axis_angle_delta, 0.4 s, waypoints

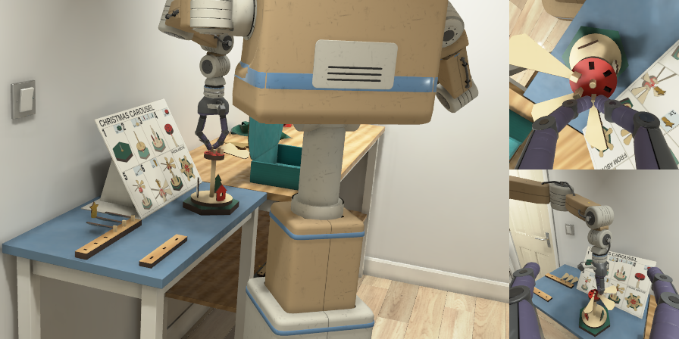R 400 -113 1252, 12 99 -7, 99 -12 -2, 126, tips 0 -74 146, 0 74 147. L 461 148 984, 3 -2 -100, -10 99 -3, 0, tips 0 8 145, 0 -8 145. Base. Camera -1459 659 1467, 91 -31 -27, -30 -95 7

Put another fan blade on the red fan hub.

right position: 0.0 0.0 0.0; rotation: -0.67 -0.74 -0.10 0.1
left position: -0.1 -0.6 0.0; rotation: -0.02 0.01 -1.00 16.2; thumb: 0.0 -2.2 -1.4; index: 0.0 3.4 -2.3
base: 0.0 0.0 0.0
